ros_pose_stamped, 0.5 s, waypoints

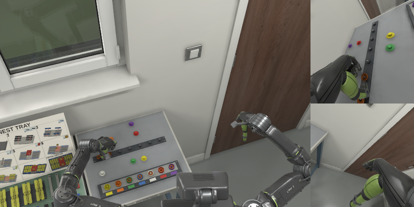R 452 -279 1039, 0 0 -100, 100 0 0, 96, tips 15 -12 123, 21 106 124, 4 106 125, -13 107 122, -28 104 102. L 499 369 820, -1 0 -100, -77 64 0, 20, tips 16 -23 107, 17 -71 107, 7 -44 74, -10 -40 66, -21 -39 60. Base. Camera -444 207 2406, 62 -5 -78, -8 -100 0
right_pose: {position: {x: 0.4518, y: -0.2792, z: 1.0388}, orientation: {x: -0.708, y: -0.707, z: 0.001, w: 0.001}}
right_gripper: {position: 0.0960}
right_thumb: {thumb_x: 0.0150, thumb_y: -0.0120, thumb_z: 0.1231}
right_index: {index_x: 0.0211, index_y: 0.1057, index_z: 0.1242}
right_middle: {middle_x: 0.0040, middle_y: 0.1063, middle_z: 0.1253}
right_ring: {ring_x: -0.0125, ring_y: 0.1067, ring_z: 0.1216}
right_little: {little_x: -0.0281, little_y: 0.1044, little_z: 0.1022}
left_pose: {position: {x: 0.4986, y: 0.3691, z: 0.8197}, orientation: {x: 0.423, y: -0.906, z: 0.000, w: 0.003}}
left_gripper: {position: 0.0196}
left_thumb: {thumb_x: 0.0164, thumb_y: -0.0228, thumb_z: 0.1069}
left_index: {index_x: 0.0172, index_y: -0.0708, index_z: 0.1074}
left_middle: {middle_x: 0.0066, middle_y: -0.0440, middle_z: 0.0743}
left_ring: {ring_x: -0.0097, ring_y: -0.0401, ring_z: 0.0657}
left_little: {little_x: -0.0211, little_y: -0.0394, little_z: 0.0595}
base: {forward: 0.0000, left: 0.0000, turn_left: 0.000}

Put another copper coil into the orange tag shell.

right_pose: {position: {x: 0.4517, y: -0.2789, z: 1.0388}, orientation: {x: -0.707, y: -0.707, z: 0.000, w: 0.001}}
left_pose: {position: {x: 0.4978, y: 0.3694, z: 0.8110}, orientation: {x: 0.423, y: -0.906, z: 0.000, w: 0.004}}
left_gripper: {position: 0.0122}
left_thumb: {thumb_x: 0.0174, thumb_y: -0.0278, thumb_z: 0.1059}
left_index: {index_x: 0.0172, index_y: -0.0658, index_z: 0.1074}
left_middle: {middle_x: 0.0066, middle_y: -0.0440, middle_z: 0.0740}
left_ring: {ring_x: -0.0098, ring_y: -0.0403, ring_z: 0.0654}
left_little: {little_x: -0.0208, little_y: -0.0394, little_z: 0.0596}
